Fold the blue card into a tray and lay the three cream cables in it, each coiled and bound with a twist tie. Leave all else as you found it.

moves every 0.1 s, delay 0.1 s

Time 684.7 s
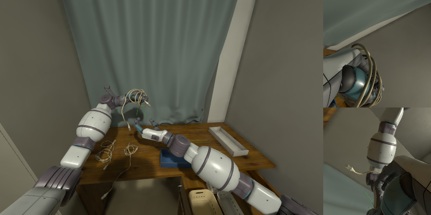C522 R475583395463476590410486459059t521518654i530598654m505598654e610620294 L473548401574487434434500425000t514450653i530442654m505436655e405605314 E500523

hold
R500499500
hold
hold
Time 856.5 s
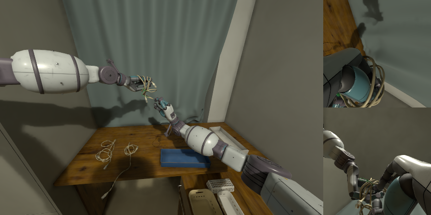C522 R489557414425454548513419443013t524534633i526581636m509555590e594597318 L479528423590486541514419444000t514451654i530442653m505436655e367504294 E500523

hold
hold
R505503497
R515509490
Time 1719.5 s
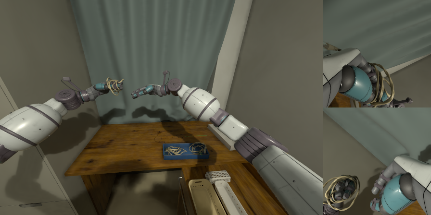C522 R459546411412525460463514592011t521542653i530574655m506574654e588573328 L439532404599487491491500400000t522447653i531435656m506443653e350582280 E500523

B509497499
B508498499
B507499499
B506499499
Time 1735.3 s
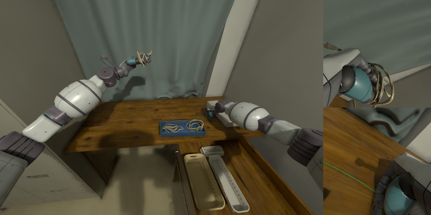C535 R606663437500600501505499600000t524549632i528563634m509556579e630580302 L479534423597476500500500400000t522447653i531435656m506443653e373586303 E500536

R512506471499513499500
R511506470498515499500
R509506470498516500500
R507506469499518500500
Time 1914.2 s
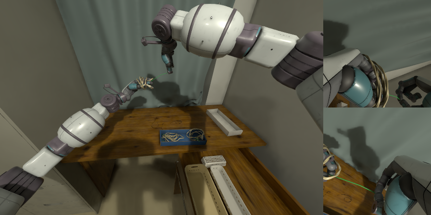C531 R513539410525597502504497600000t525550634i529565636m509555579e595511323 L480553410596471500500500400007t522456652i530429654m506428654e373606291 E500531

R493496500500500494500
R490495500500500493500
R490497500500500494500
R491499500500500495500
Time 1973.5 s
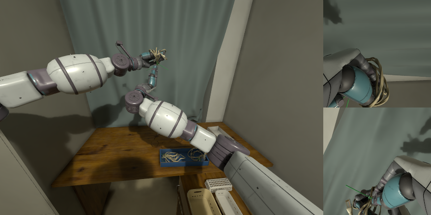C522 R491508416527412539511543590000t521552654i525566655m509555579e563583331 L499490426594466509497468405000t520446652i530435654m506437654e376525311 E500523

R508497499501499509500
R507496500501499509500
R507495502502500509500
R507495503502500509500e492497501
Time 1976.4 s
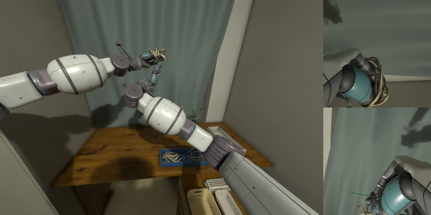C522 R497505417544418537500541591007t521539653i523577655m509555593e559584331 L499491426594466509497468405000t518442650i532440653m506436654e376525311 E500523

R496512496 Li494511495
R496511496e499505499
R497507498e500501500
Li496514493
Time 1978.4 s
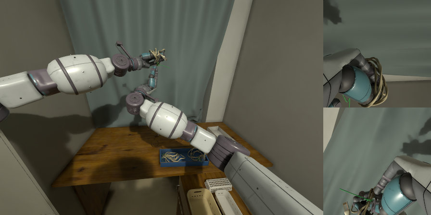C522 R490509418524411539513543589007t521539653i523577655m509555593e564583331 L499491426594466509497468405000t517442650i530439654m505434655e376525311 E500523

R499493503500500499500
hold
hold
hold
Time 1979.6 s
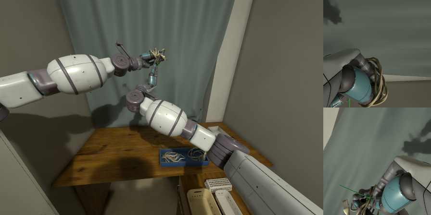C522 R490507419523411539514543589000t521546653i525568655m509555593e563582331 L499491426594466509497468405000t517442650i530439654m505434655e376525311 E500523

Rt500504500i501495499
Rt500505500i500495499
R500499500t500505500
Rt500506500
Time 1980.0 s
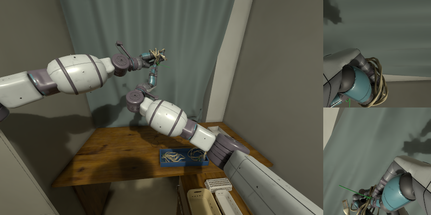C522 R490507419523411539514543589000t521549654i525564655m509555593e563582331 L499491426594466509497468405000t517442650i530439654m505434655e376525311 E500523

Rt501506498i501495498
Rt501512496i502490496m500500498
Rt502518494i503484494m500499496
Rt502520493i503485494
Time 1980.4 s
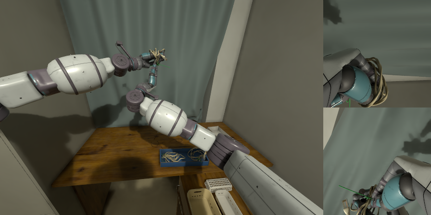C522 R490507419523411539514543589000t521547655i526561654m509555592e563582331 L499491426594466509497468405000t517442650i530439654m505434655e376525311 E500523

Rm500500496
Rm500500496
R501502499m500500496
R503506496m500500496e506502499
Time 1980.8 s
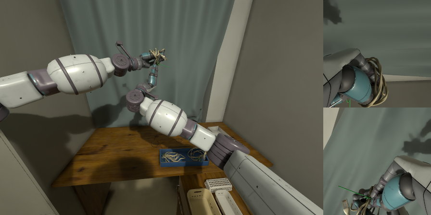C522 R490507419523411539514543589000t521549654i529562655m509554587e563582331 L499491426594466509497468405000t517442650i530439654m505434655e376525311 E500523

R506509494m500500496
R507509494500500501500m500500496
R508508494m500500496
R507507493501500502500m500501497
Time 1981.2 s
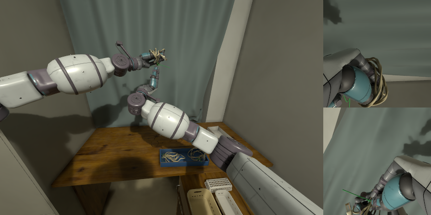C522 R492510417524411539513543589000t521550654i529562655m509554582e566584330 L499491426594466509497468405000t517442650i530439654m505434655e376525311 E500523

R507506493501500502500
R508505494501500503500t501509497i497495498m500501501
R509502495500500504500m500500503e506502498
R509499497500500505500t501508498i498496499m500500502
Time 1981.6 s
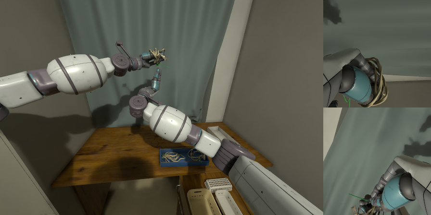C522 R496513414527412539511543590000t520550654i526564655m509555580e568587329 L499490426594466509497468405000t517442650i530439654m505434655e376525311 E500523

R509495497501499505500t501504499i500499500m500500502
R509494498501499506500t502502499i501500500m500499504
R508492500501500507500t501501499i500502500m500499507
R506490501502500508500t501503499i500499500m500499507
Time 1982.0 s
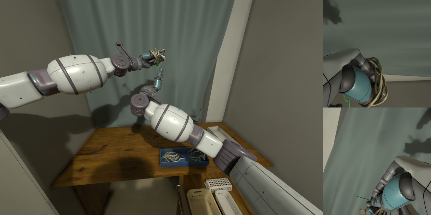C522 R500511413533414538507543590000t520549654i525566655m509554584e569587329 L499491426594466509497468405000t517442650i530439654m505434655e376525311 E500523

R505490502502499508500t501505498i500496499m500500504e493496503
R504489503501499508500i501496499m500501500e492494503
R502490502501500506500m500500498e492495503
R501494501501500503500t502508498i502491497m500500498
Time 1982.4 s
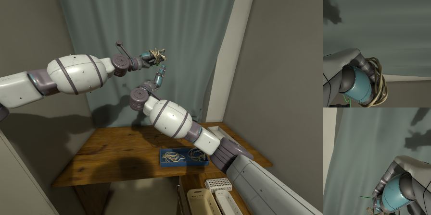C522 R502507414543417537502541591000t520549653i526564655m509554588e566586330 L499491426594466509497468405000t517442650i530439654m505434655e376525311 E500523

R501500501500500501500t503514496i502487495m500500497
Rt503518495i502484494m500500496
Rt503519494m500500496
Rt503520494m500500496
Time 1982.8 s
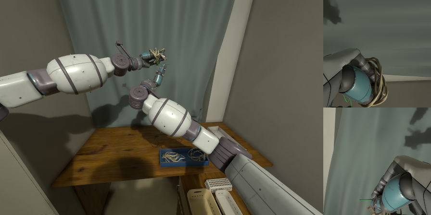C522 R502506414544418536501541591000t519548654i527561654m509554584e565585330 L499490426594466509497468405000t517442650i530439654m505434655e376525311 E500523

Rm500500496
R499500499t504518494
R498503500499500497500t504512496i501492497m500500501
R496505501499500494500t503499499i498509502m500500507
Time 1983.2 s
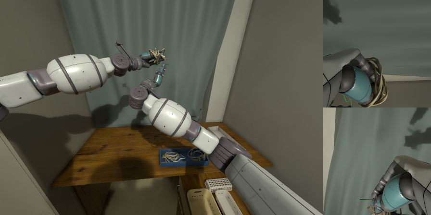C522 R502506414544418536501541591000t519549654i526562654m509554580e565585330 L499490426594466509497468405000t517442650i530439654m505434655e376525311 E500523

R495507501499501492500t502491499i497514500m500501510
R495507501499501492500t502491500m500500508
R495507501499501492500t501492500i498511499m500500506e509498499
R495506500499500492500i499506500
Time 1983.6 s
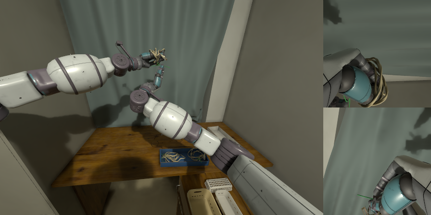C522 R500508414536415537506542590000t521543653i524571655m509555589e567586329 L499490426594466509497468405000t517442650i530439654m505434655e376525311 E500523

R494505500499500492500m500500502
R494506502498501492500
R492505503499501493500
R490504503499501493500
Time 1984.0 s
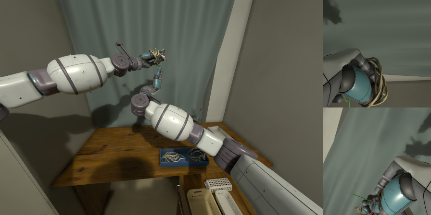C522 R497511415525411539512543589006t521539653i523577655m509554593e570586329 L499490426594466509497468405000t517442650i530439654m505434655e376525311 E500523

R488503503499500493500e499495502
R488501504499500494500e499493502
R489499504499500495500
R489499504499501495500
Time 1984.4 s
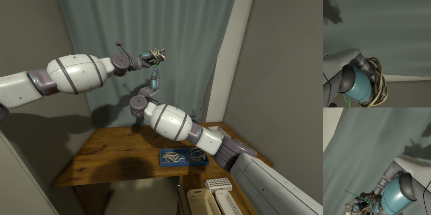C522 R492512417517410540517543589006t521539653i523577655m509554593e570584330 L499490426594466509497468405000t517442650i530439654m505434655e376525311 E500523

R491497504499501496500
R493496505499500497500
R495493504
R497492504
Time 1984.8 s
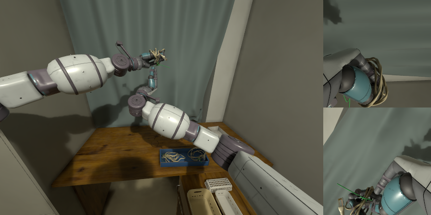C522 R488511419513410541520543588006t521539653i523577655m509554593e567582331 L499491426594466509497468405000t517442650i530439654m505434655e376525311 E500523

R498491503e498492503
R499492503
R499495502
hold
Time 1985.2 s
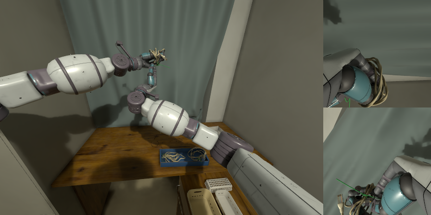C522 R487507420513410541519543588006t521539653i523577655m509554593e566579332 L499490426594466509497468405000t517442650i530439654m505434655e376525311 E500523

R500499500
hold
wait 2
Rt500503500i500497500
Rt500505500i501495500
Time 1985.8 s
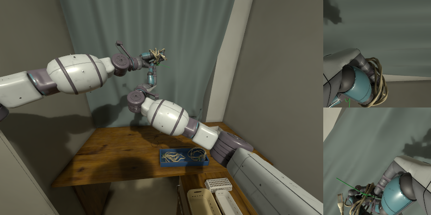C522 R487507420513410541519543588006t521539653i523577655m509554593e566579332 L499490426594466509497468405000t517442650i530439654m505434655e376525311 E500523

hold
Rt500504500i501495500
Rt500504500i501495500
Rt500504500i500495500
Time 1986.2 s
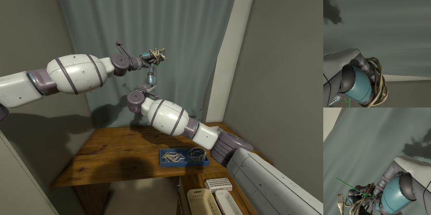C522 R487507420513410541519543588000t522545653i524572655m509554593e566579332 L499490426594466509497468405000t517442650i530439654m505434655e376525311 E500523

Rt500504500i500495500
Rt500504500i500496500
Rt500504500i501495499
Rt500505500i501494499
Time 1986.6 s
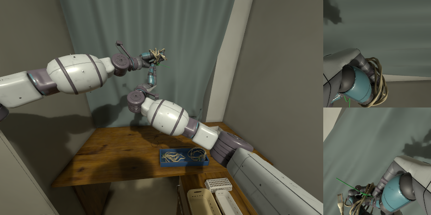C522 R487507420513410541519543588000t522548653i525567655m509554593e566579332 L499490426594466509497468405000t517442650i530439654m505434655e376525311 E500523

Rt500505500
Rt500506500
Rt500507497i501494498m500500499
Rt501513495i502488496m500500496
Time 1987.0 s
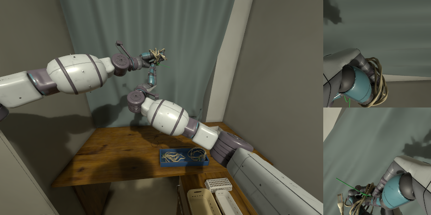C522 R487507420513410541519543588000t522550655i525566655m509554593e566579332 L499490426594466509497468405000t517442650i530439654m505434655e376525311 E500523

Rt501517494i503483494
Rm500500496
Rm500500496
Rm500500496
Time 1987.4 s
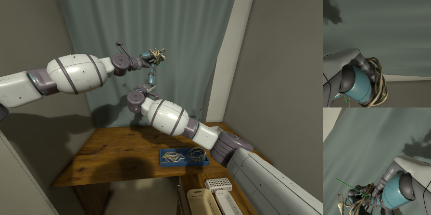C522 R487507420513410541519543588000t521551654i526565655m509554588e566579332 L499490426594466509497468405000t517442650i530439654m505434655e376525311 E500523

R501501499t502517494m500500496
R503504497m500500496
R504507496m500500496
R505508496m500500496
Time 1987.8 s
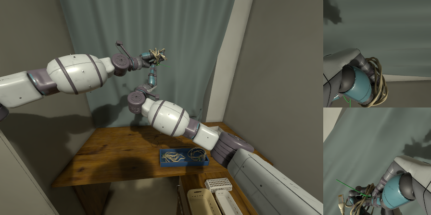C522 R488508419513410541519543588000t521551654i526565655m509555583e567580331 L499490426594466509497468405000t517442650i530439654m505434655e376525311 E500523

R505508496m500501497
R505508496m500501498
R505508496e508503498
R505507496
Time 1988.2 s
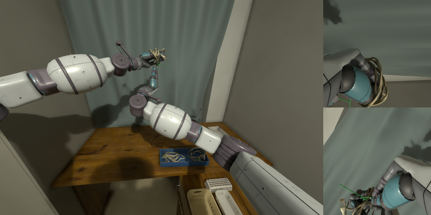C522 R490511418513410541519543588000t521551654i526565655m509555579e569583330 L499490426594466509497468405000t517442650i530439654m505434655e376525311 E500523

R504505497
R501503498
R500501499
hold
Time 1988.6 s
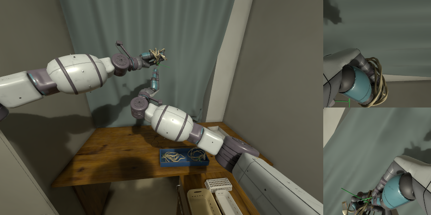C522 R491513416513410541519543588000t521551654i526565655m509556579e571583330 L499490426594466509497468405000t517442650i530439654m505434655e376525311 E500523

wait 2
R504501499500500501500t502520492i503480492 Lt506491497i499509496
R508503497501500503500t502521492i503479492 Lt506490496i499510496m501507497
R510504496501500505500
R510503496501500505500
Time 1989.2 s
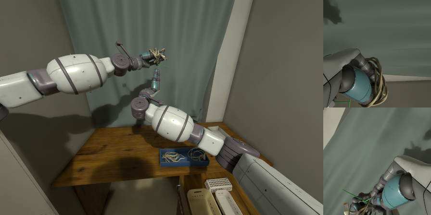C522 R493513416514410541519543588000t522553653i531564655m509556579e572584329 L499490426594466509497468405000t517442650i530439654m505434655e376525311 E500523

R510501496501499505500t501521492i497480491m500500499e504502498
R509500497501499505500t502521492
R509498497501500505500
R509498497501500506500t500500499i494500500m500499503
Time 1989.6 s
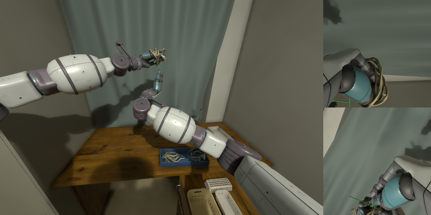C522 R497514414521411540514543589000t521553654i531563655m509556578e573586328 L499490426594466509497468405000t517442650i530440654m505435655e376525311 E500523

R509496497501500506500t501504498i495496498m500499507
R508495497501499507500t501506498i496493498m500499507
R507493498501499507500t502510497i500489497m500501499
R506492498501499507500t502505499i501495499m500500496e496497502
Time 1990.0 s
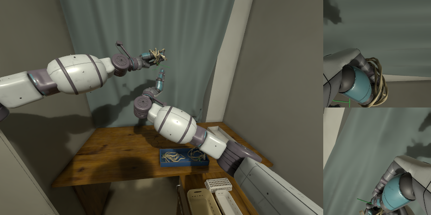C522 R501513413528412539510543590000t520551653i525566655m509554584e573588328 L499491426594466509497468405000t517442650i530440654m505435655e376525311 E500523

R506490499502500508500t502501500i501500500m500500499e495495503
R504489500502500508500t502502499i500499500m500499505
R503489501501499509500m500500507
R502489501501499508500
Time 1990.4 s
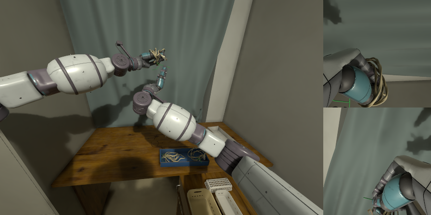C522 R504509413538415537505542591000t520550654i526566656m509554583e571587329 L499490426594466509497468405000t517442650i530440654m505435655e376525311 E500523

R501494501501500505500t502506499i501494498m500500503
R501498501500500502500t502514497i502488496m500500501
Rt503521494i503482493m500500497
R500500500t504524492i503480492m500500496
